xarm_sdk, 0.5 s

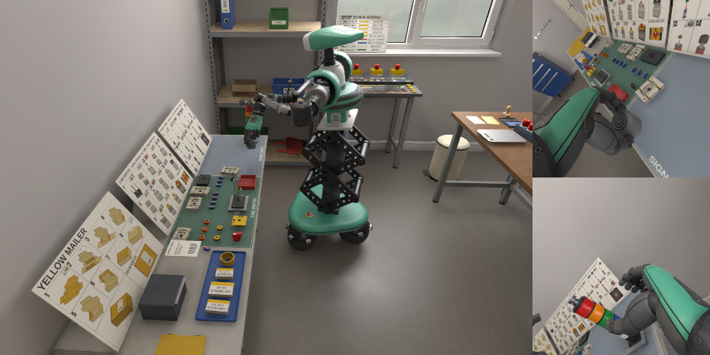R 435 8 196, 20 98 -2, 98 -20 1, 66, tips 15 6 124, 21 87 125, 4 87 125, -13 88 122, -28 90 109. L 354 424 140, 1 0 -100, -4 -100 0, 43, tips 15 -18 124, 24 -76 125, 6 -76 125, -9 -41 58, -21 -40 52. Base. Camera -273 1862 942, 30 -78 -55, -94 -35 -1
right.set_servo_cartesian([435.2, 7.8, 196.0, 164.2, -88.6, 94.5])
right.set_gripper_position(581)
right.move_thumb(15.2, 6.3, 124.3)
right.move_index(21.2, 87.1, 125.2)
right.move_middle(3.6, 86.8, 125.2)
right.move_ring(-12.7, 87.7, 121.5)
right.move_little(-27.5, 89.9, 109.0)
left.set_servo_cartesian([353.7, 423.8, 140.2, 179.9, -0.4, -2.2])
left.set_gripper_position(377)
left.move_thumb(14.9, -18.4, 124.1)
left.move_index(23.9, -75.7, 125.4)
left.move_middle(6.3, -76.5, 125.1)
left.move_ring(-9.4, -40.8, 57.8)
left.move_little(-21.2, -40.0, 51.8)
base.move(0.0, 0.0, 0.0)

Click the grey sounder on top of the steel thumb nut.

right.set_servo_cartesian([435.3, 7.6, 195.9, 165.4, -88.5, 93.3])
right.set_gripper_position(583)
right.move_thumb(15.3, 7.0, 124.3)
right.move_index(21.1, 87.3, 125.2)
right.move_middle(3.6, 87.0, 125.2)
right.move_ring(-12.6, 87.9, 121.5)
right.move_little(-27.5, 89.3, 109.2)
left.set_servo_cartesian([393.9, 329.0, 254.4, 180.1, 0.0, -31.8])
left.set_gripper_position(248)
left.move_thumb(16.1, -38.6, 120.0)
left.move_index(22.6, -64.6, 123.3)
left.move_middle(6.1, -67.1, 122.8)
left.move_ring(-10.3, -42.5, 55.8)
left.move_little(-21.3, -41.3, 51.0)
